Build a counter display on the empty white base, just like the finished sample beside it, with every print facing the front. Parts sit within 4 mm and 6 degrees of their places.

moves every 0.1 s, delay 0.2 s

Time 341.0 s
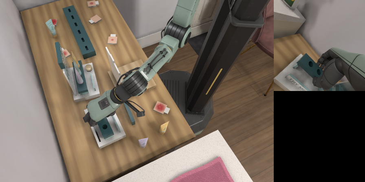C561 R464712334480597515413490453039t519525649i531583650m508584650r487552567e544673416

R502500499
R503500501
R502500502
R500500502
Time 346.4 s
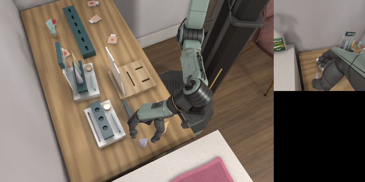C561 R509696310484588456405497530054t520520649i530592650m508593650r487548580e558673412

R500531500t500501500i500498500m500498500r499500500
R500539500i500499500m500499500r500500501
R500536501t500506500i500497500m500497500r500500499
R500528501t500501500i500499500m500499500r501500500
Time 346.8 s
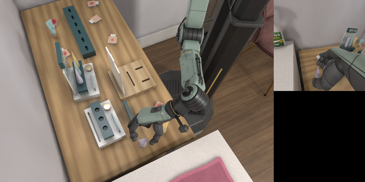C561 R509707310484588456405497530048t520522648i530589650m508590650r486548579e558674414

R500520500t500502500i500498500m500498500
R500515500t500499500i501501500m499500500r500500501
R500508500m499500500
Rm500501500
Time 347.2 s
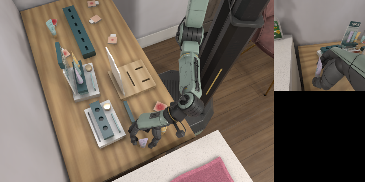C561 R509718310484588456405497530044t520525648i530587650m508588650r487548579e559674415

Rm501500500
hold
Rt500501500i500498500m500498500
Rt500504500i500495500m500495500
hold
Rt500504500i500495500m500495500
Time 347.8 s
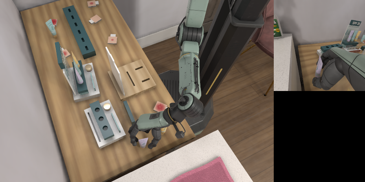C561 R509720310484588456405497530044t520525648i531588650m508587650r487548580e559674415

Rt500503500i500495500m500495500
Rt500503500i500495500m500495500
Rt500503500i500495500m500495500
Rt500504500i500495500m500495500
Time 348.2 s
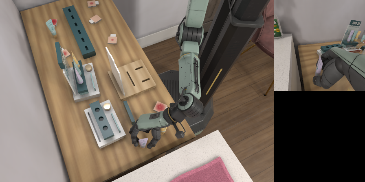C561 R509720310484588456405497530032t520529648i531581650m508581650r487548580e559674415

Ri500495500m500495500
Rt499504500i500495500m500495500
Rt499504500i500495500m500495500
Rt500499500i499497500m500495500
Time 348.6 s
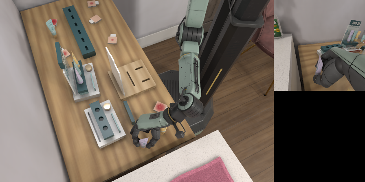C561 R509720310484588456404497529023t520533649i531575650m508575650r487548580e559674415

Rt501504499m500499499r500500499
Rt501509498i499497499m500498498r500500497
R500500500t501514497i499496498m499497498r500500496
R500495500t501512497
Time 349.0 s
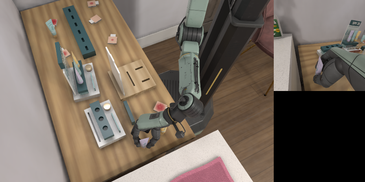C561 R509719310484588456405497530021t520533649i531573650m508572650r487548580e559674415

R500490501t501512497i499494498m499494498r500500496
R500488501
R500488500r500500497
R500492500r500501497
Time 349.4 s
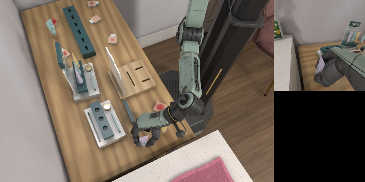C561 R509717310484588456404497529018t520536648i531573650m508573650r487548576e559674416

hold
Rr500501497
hold
R499499500r500501497
R496494501500495500500
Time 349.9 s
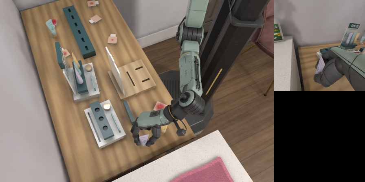C561 R509714310484588456404497529018t520536648i531573650m508573650r487550570e559674415

R492489502500490500500
R486486505500483500500r500501499
R482484507501478500500
R480484508501477500500
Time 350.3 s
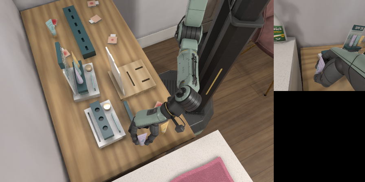C561 R507712311487588455403497522018t520536648i531573650m508573650r487551568e558675418

R479485507500476500500
R479486506500476501500
R480486506500477501500
R480486506500478501500
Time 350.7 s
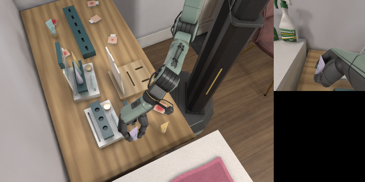C561 R498704314506589455402497482018t520536648i531573650m508573650r487551567e555677426

R480486506501477501500
R480487506501477501500
R479488506500476501500
R478488506500475500500
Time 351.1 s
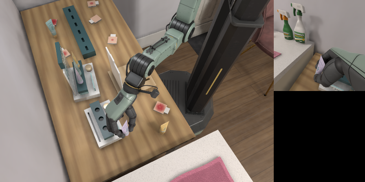C561 R490698317520590460414496449018t520536648i531573650m508573650r487551567e550676426

R478487506501474500500
R477488505501472501500
R478492505500472501500t500510497m500493497
R479494505500473501500
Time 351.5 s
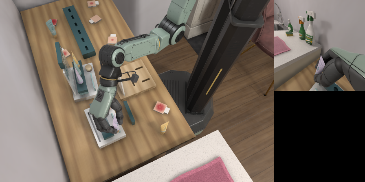C561 R481693320532590471440496420018t520536648i531573650m508573650r487551567e538673420

R481497505500476501500
R484502504500479501500
R489509503500485501500
R493514502500490500500
